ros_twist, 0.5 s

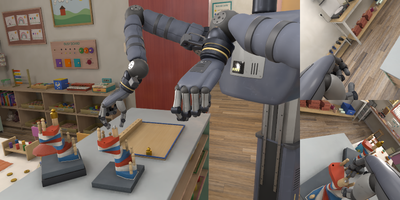R 478 -286 230, -2 -1 -100, 89 -46 -1, 31, tips 15 24 124, 24 69 126, 6 70 125, -10 40 65, -22 39 58. L 453 114 353, 0 0 -100, -98 -18 0, 9, tips 18 -30 106, 18 -64 107, 7 -44 74, -10 -40 66, -22 -39 59. Base. Camera 782 494 541, -49 -83 -26, -85 52 -5

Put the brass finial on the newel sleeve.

right_twist: {linear: {x: 0.000, y: 0.001, z: 0.179}, angular: {x: 0.00, y: 0.00, z: 0.00}}
right_gripper: {position: 0.032}
right_thumb: {thumb_x: 0.000, thumb_y: 0.000, thumb_z: 0.000}
right_index: {index_x: 0.000, index_y: 0.000, index_z: 0.000}
right_middle: {middle_x: 0.000, middle_y: 0.000, middle_z: 0.000}
right_ring: {ring_x: 0.000, ring_y: 0.000, ring_z: 0.002}
right_little: {little_x: 0.000, little_y: 0.000, little_z: 0.000}
left_twist: {linear: {x: 0.000, y: 0.000, z: 0.000}, angular: {x: 0.00, y: 0.00, z: 0.00}}
left_gripper: {position: 0.009}
left_thumb: {thumb_x: 0.000, thumb_y: 0.000, thumb_z: 0.000}
left_index: {index_x: 0.000, index_y: 0.000, index_z: 0.000}
left_middle: {middle_x: 0.000, middle_y: 0.000, middle_z: 0.000}
left_ring: {ring_x: 0.000, ring_y: 0.000, ring_z: 0.000}
left_little: {little_x: 0.000, little_y: 0.000, little_z: 0.000}
cmd_vel: {linear: {x: 0.000, y: 0.000}, angular: {z: 0.000}}
